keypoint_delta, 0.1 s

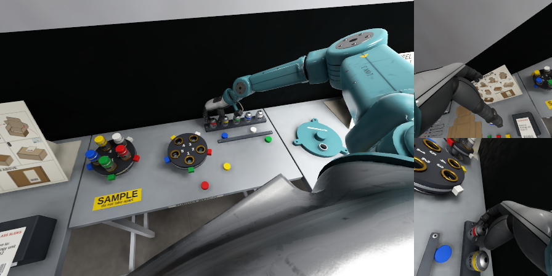R 28 537 490, 0 100 1, -95 0 31, 24, tips 15 27 124, 24 66 125, 7 66 125. L -509 59 90, 0 100 0, 52 0 -86, 96, tips 15 12 123, 21 -106 124, 4 -106 125. Base. Head -31 54. Camera 588, 0 81 59, 100 0 0

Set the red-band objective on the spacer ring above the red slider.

R500499499486500506514500496t502520494i499490497m499489496 L500500500 B500500500 E501500
